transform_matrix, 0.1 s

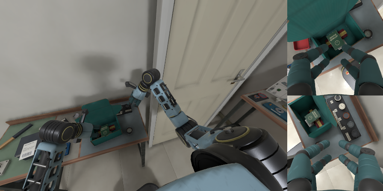R 523 -199 1051, 30 36 -88, 79 -62 1, 17, tips 19 -18 130, 19 15 130, -19 15 129, -19 -16 130. L 486 50 1011, 40 -29 -87, -64 -77 -3, 27, tips 19 21 131, 19 -22 131, -19 -21 131, -19 21 131. Base. Camera 124 -42 1519, 62 -36 -70, -51 -86 0
right matrix: 0.539 0.787 0.300 0.523 0.698 -0.617 0.364 -0.199 0.471 0.013 -0.882 1.051; gripper: 0.017; thumb: 0.019 -0.018 0.130; index: 0.019 0.015 0.130; middle: -0.019 0.015 0.129; ring: -0.019 -0.016 0.130
left matrix: 0.661 -0.637 0.395 0.486 -0.569 -0.770 -0.289 0.050 0.489 -0.034 -0.872 1.011; gripper: 0.027; thumb: 0.019 0.021 0.131; index: 0.019 -0.022 0.131; middle: -0.019 -0.021 0.131; ring: -0.019 0.021 0.131
base: 0.000 0.000 0.000

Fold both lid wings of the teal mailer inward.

right matrix: 0.358 0.913 0.196 0.548 0.815 -0.408 0.412 -0.173 0.456 0.012 -0.890 1.052; gripper: 0.026; thumb: 0.019 -0.021 0.131; index: 0.019 0.021 0.131; middle: -0.019 0.021 0.131; ring: -0.019 -0.021 0.131
left matrix: 0.417 -0.876 0.243 0.526 -0.786 -0.482 -0.388 0.085 0.457 -0.029 -0.889 1.033; gripper: 0.026; thumb: 0.019 0.020 0.131; index: 0.019 -0.021 0.131; middle: -0.019 -0.022 0.131; ring: -0.019 0.021 0.132
